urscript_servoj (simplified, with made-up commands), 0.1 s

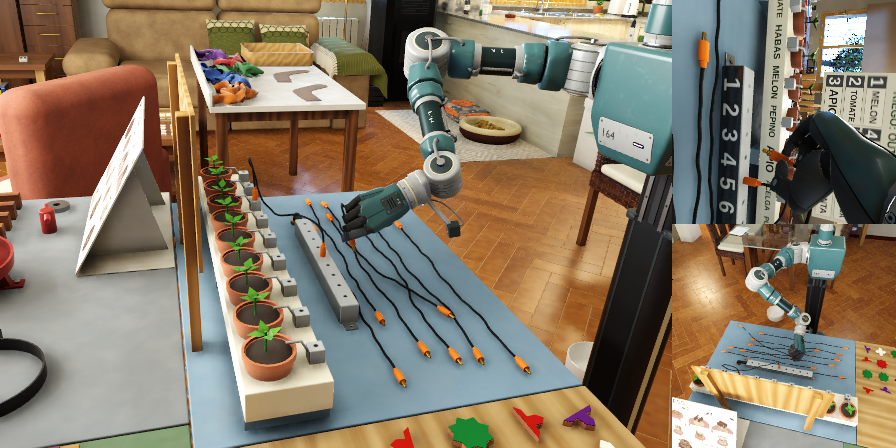R joints 93 31 -125 107 13 -70 59, 615 -110 910, 50 -57 -65, 79 60 9, 0, tips 19 36 106, 19 56 108, 7 45 63, -10 43 56, -22 42 51. Torso joints 716. Base. Camera 998 841 1414, -32 -85 -42, -94 33 5
servoj([1.6161, 0.5367, -2.1853, 1.8631, 0.2210, -1.2300, 1.0352])
rq_move(255)
set_thumb([0.019, 0.036, 0.106])
set_index([0.019, 0.056, 0.108])
set_middle([0.007, 0.045, 0.063])
set_ring([-0.010, 0.043, 0.056])
set_little([-0.022, 0.042, 0.051])
set_torso([0.716])
set_base([0.000, 0.000, 0.0000])

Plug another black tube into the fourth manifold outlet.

servoj([1.5756, 0.5175, -2.2091, 1.7681, 0.1195, -1.2171, 0.9530])
rq_move(254)
set_thumb([0.021, 0.053, 0.095])
set_index([0.023, 0.039, 0.096])
set_ring([-0.010, 0.044, 0.056])
set_little([-0.021, 0.041, 0.052])
set_base([0.000, 0.000, -0.0001])
